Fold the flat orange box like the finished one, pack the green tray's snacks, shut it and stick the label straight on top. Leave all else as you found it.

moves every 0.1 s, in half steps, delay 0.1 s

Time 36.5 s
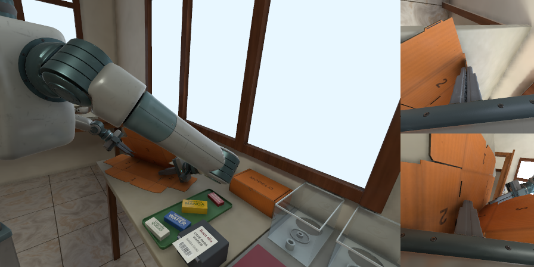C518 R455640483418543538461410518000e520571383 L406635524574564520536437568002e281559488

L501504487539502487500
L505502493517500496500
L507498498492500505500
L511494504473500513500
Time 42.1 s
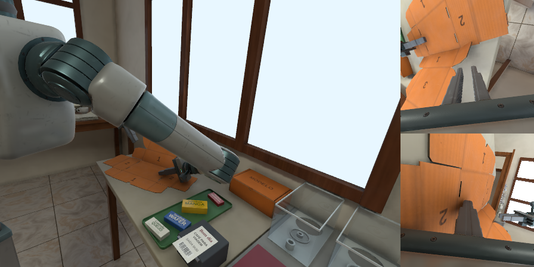C518 R455640483418543539461410518000e520571383 L404618542556579474434561544020e308533508

L500498504497490503500
hold
hold
L500500500
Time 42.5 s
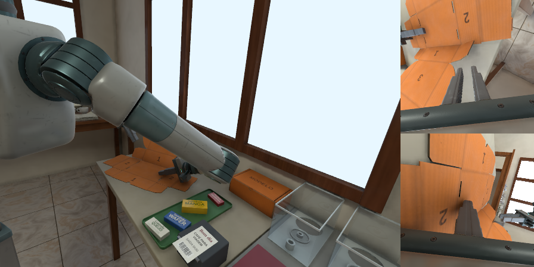C518 R455640483418543539461410518000e520571383 L404618543555580477428560535020e307531509

L509510499499500502480
L529538496
L550566493
L561582485
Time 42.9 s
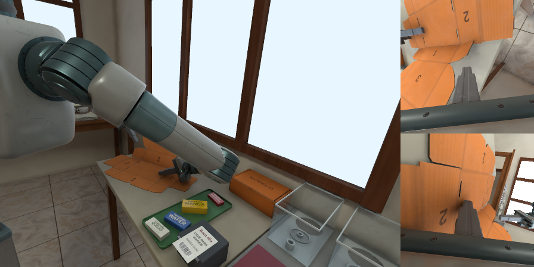C518 R455640483419543539461410518000e520571383 L406621543555580476428560535000e309532509

L551578474503498499500
L519556451510492495500e479518492
L487528433517488494500e427482494
L476500418519486495500
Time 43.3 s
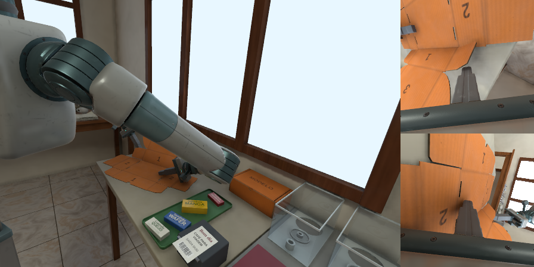C518 R455640483418543539461410518000e520571383 L414633537556580480427559535000e316540508

L484486419520486499500
L500486432516490502500
L514490447514492508500e523428519
L519496456514494509500e539450517
